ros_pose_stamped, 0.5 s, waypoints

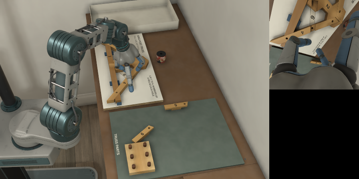R 479 302 126, 22 15 -96, 97 -7 21, 29, tips 0 -25 157, 123 0 139, 0 23 156, -122 0 140. Base. Camera 472 -750 1115, 1 68 -73, 100 -3 -2
pose: {position: {x: 0.4792, y: 0.3017, z: 0.1261}, orientation: {x: 0.720, y: 0.681, z: 0.134, w: 0.022}}
gripper: {position: 0.0292}
thumb: {thumb_x: 0.0000, thumb_y: -0.0251, thumb_z: 0.1571}
index: {index_x: 0.1230, index_y: 0.0000, index_z: 0.1391}
middle: {middle_x: 0.0000, middle_y: 0.0231, middle_z: 0.1565}
ring: {ring_x: -0.1225, ring_y: 0.0000, ring_z: 0.1396}
base: {forward: 0.0000, left: 0.0000, turn_left: 0.000}

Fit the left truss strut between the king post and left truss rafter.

pose: {position: {x: 0.5416, y: 0.2555, z: 0.1390}, orientation: {x: 0.506, y: 0.814, z: 0.246, w: 0.144}}
gripper: {position: 0.0334}
thumb: {thumb_x: 0.0000, thumb_y: -0.0267, thumb_z: 0.1579}
index: {index_x: 0.1243, index_y: 0.0000, index_z: 0.1382}
middle: {middle_x: 0.0000, middle_y: 0.0260, middle_z: 0.1577}
ring: {ring_x: -0.1237, ring_y: 0.0000, ring_z: 0.1381}
